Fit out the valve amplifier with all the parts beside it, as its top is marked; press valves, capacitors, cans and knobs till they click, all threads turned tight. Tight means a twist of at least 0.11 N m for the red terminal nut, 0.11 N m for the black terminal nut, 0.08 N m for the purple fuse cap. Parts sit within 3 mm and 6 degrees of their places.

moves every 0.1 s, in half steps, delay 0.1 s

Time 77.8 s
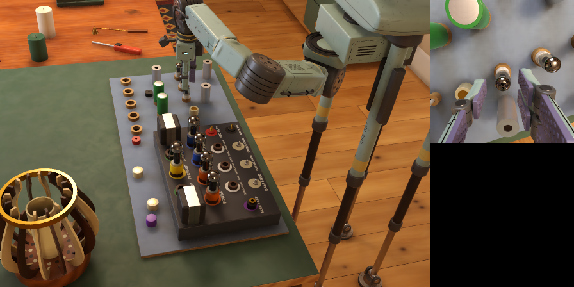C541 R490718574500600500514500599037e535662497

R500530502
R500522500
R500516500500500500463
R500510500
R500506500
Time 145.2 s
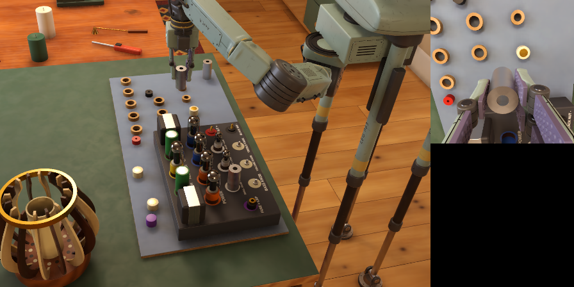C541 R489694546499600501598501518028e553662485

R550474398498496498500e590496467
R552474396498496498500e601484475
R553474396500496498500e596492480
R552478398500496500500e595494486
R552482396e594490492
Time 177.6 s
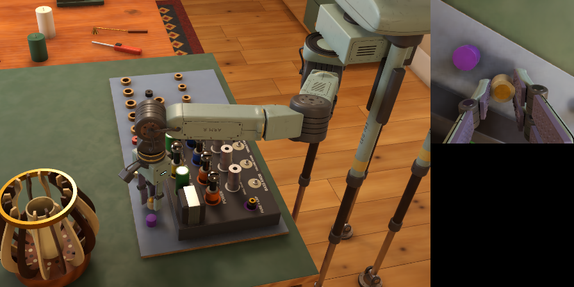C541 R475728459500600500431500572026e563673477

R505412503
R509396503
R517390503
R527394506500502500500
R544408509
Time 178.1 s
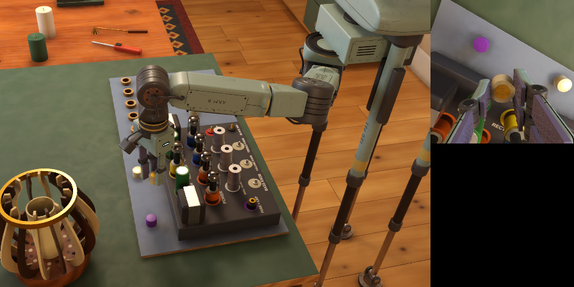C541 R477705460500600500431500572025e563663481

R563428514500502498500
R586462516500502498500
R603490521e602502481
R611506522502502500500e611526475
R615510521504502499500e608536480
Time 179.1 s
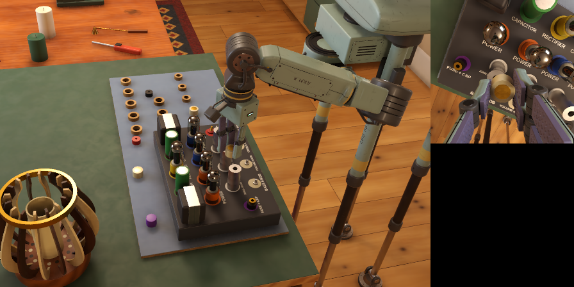C541 R523692469499600499434500575025e608662479

R567566513e579510525
R538572508502500500500e553518515
R519566505e531526505
R506550501
R502534500
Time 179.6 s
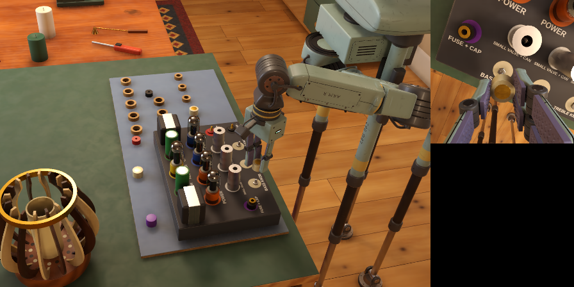C541 R538707472500600500434500576025e626668484

R498518500
hold
R500500500
hold
hold
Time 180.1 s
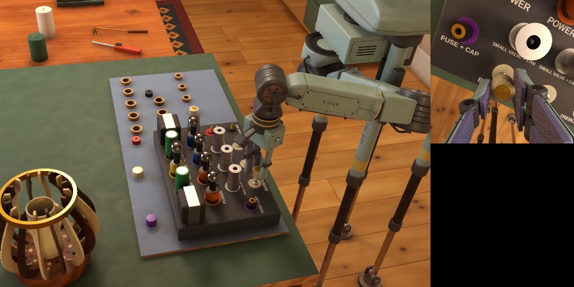C541 R538711472500600500434500576025e626669483

hold
R500508500
R500516500
R500518500
R498512500
R498508500
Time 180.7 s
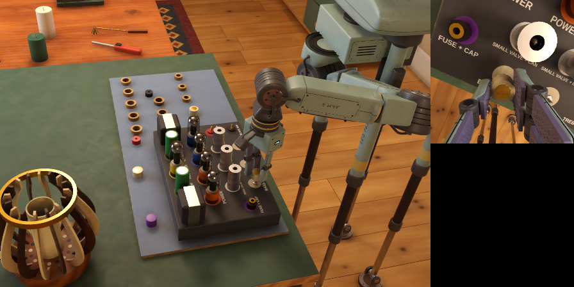C541 R538714472500600500434500575025e626670483

R500508500
R500508500
R500510500
R500510500
R500512500
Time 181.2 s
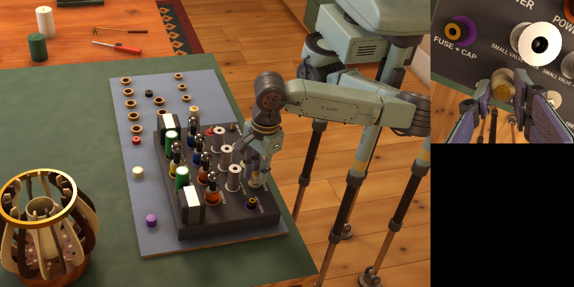C541 R538715472500600500434500575025e626671483

R500510500
R500510500
R500514500
R500518500
R500522500
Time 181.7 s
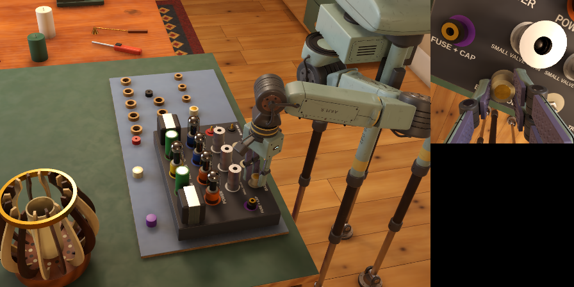C541 R538717472500600499434500575025e627672483

R500526500
hold
hold
R500514500
R500504500
R500498500
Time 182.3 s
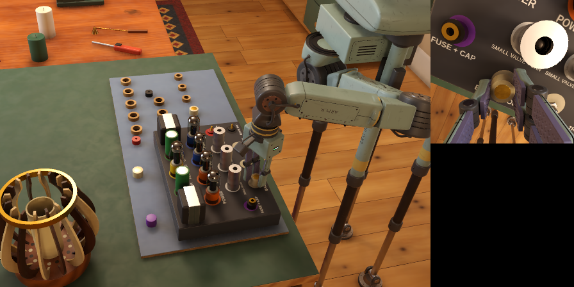C541 R538717472500600500434500575025e627672483

R500496500
hold
R500494500
hold
hold
R500494500500500500512
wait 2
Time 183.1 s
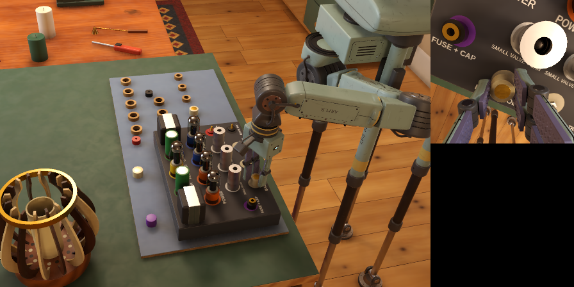C541 R538716472500600499434500575033e627671483

hold
hold
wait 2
R500488500
R500472500500500500507
R498448500
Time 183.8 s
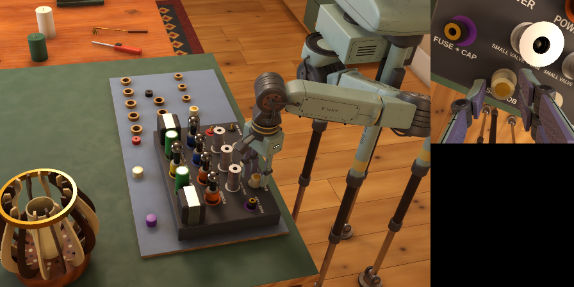C541 R538715472500600500434500575038e627671483

R494430503
R483410505
R471402507
R451406508e431466487
R429420514e408492471
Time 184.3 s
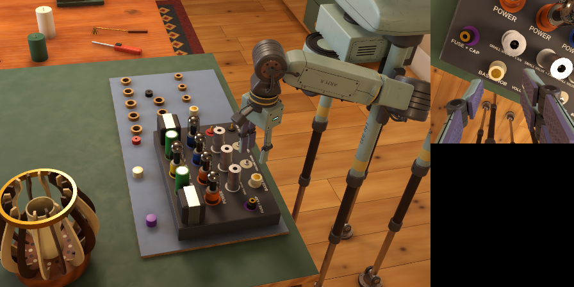C541 R534694473500600500434500575045e621661484

R408446518e387500468
R394472520e385496479
R388490523e389490490
R384494523e391482500
R384498523e394474512
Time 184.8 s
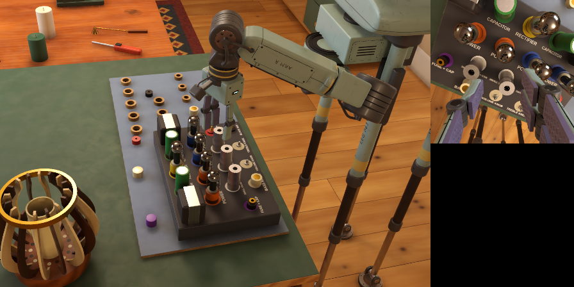C541 R509683478500600500434500575044e595659479

R386504521e397478517
R388512521
R386524521
R394542520
R404560518
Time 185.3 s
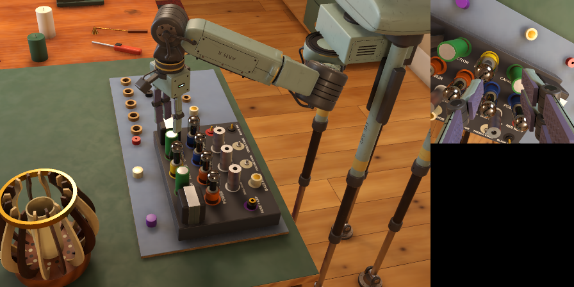C541 R481686484501600500434500576044e568655483

R419580516
R433596511
R455602508
R470602505
R484590503
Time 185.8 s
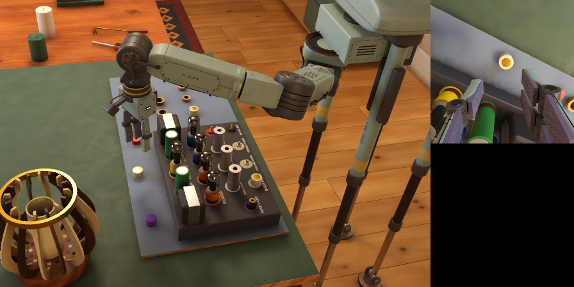C541 R463710487500600500434500575045e551667484

R492570501
R498552500
R500532500
R502518500
hold
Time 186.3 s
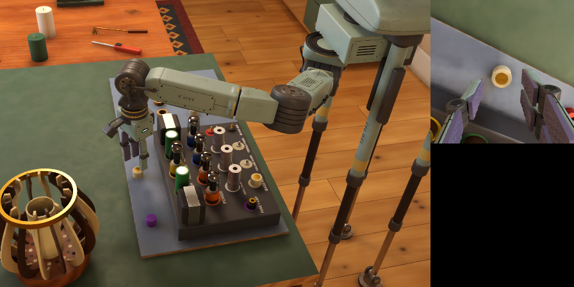C541 R462722487500600500434500576045e551672482

hold
hold
R500512498
R500524498
R500532498
R500530500
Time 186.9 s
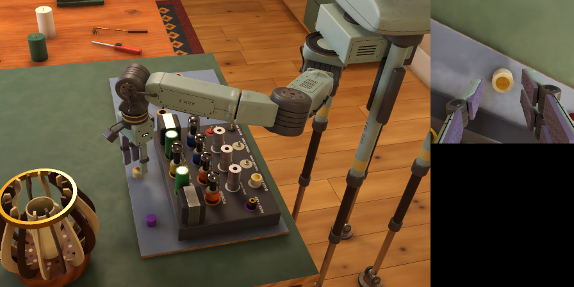C541 R462725487500600500434500575045e552673481

R500524500
R500518500500500500460
R500510500500500500460
R500506500500500500460
R500502500500500500463
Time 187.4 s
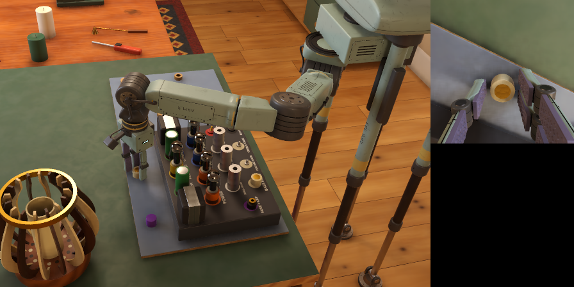C541 R462730487500600500434500575029e552676480

hold
hold
R500486500
R500470500
R502444500
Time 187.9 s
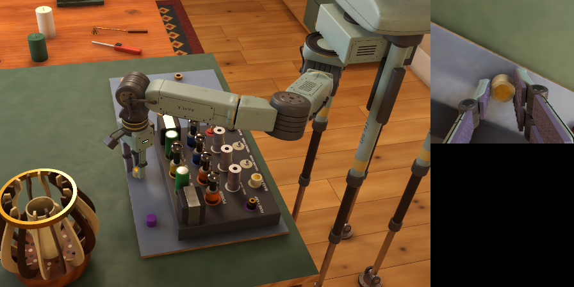C541 R462728487500600500434500575026e552675481

R504426501
R512406502
R520394501
R536390500
R551398502
